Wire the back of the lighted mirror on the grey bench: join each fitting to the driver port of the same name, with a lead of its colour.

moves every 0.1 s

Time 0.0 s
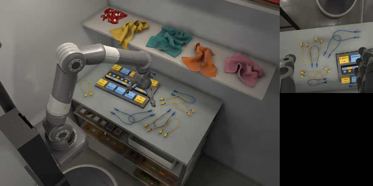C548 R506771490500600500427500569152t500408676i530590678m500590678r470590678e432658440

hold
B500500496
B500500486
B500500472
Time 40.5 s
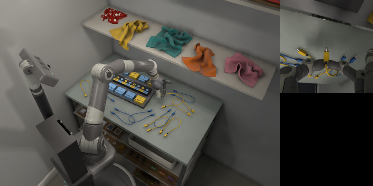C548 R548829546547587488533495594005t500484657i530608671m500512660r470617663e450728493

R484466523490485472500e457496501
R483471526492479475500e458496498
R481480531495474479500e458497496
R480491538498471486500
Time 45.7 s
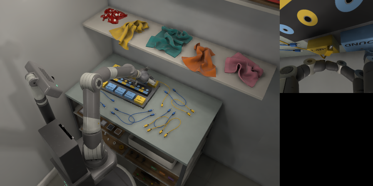C548 R530828583567564537452500588000t500488655i530604673m500507657r470607671e437737484

hold
hold
hold
R500500499498501505500t500497502i500510493m500504502r500509493
R499500499496503510500t500489503i500521484m500514503r500516488
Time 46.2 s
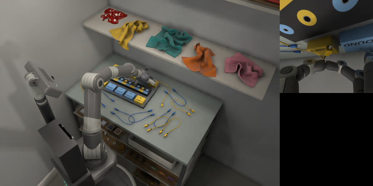C548 R530828583564568535453499588000t500487656i530607671m500508658r470609669e439736483

R500499498494504515500i500519486
R497499499493505519500i500510492m500510502r500512490
R498499498493505522500t500497501i500506495m500503501r500508493
R497500498492505526500t500499500r500505496
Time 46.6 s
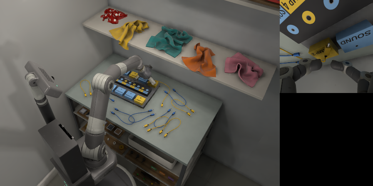C548 R528829582544587523461496592019t500478658i530623659m500520660r470621660e452737482

R497500498492506530500r500505496
R497501498493506531500
R497501498494505530500
R497501498496503524500
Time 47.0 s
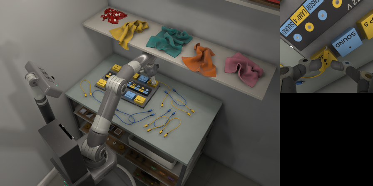C548 R526829581504599512471489595019t500477658i530624657m500520660r470623658e470748488

R498501499498502516500
R499500499499502508500r500502498
hold
hold
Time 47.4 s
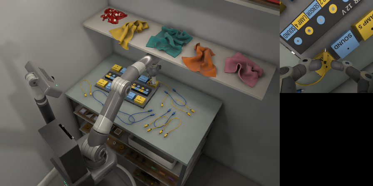C548 R525829580493599511474487596019t500477658i530624657m500520660r470623659e476753490

hold
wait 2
R499505500r500503497
R498511500
R498513500499501500500
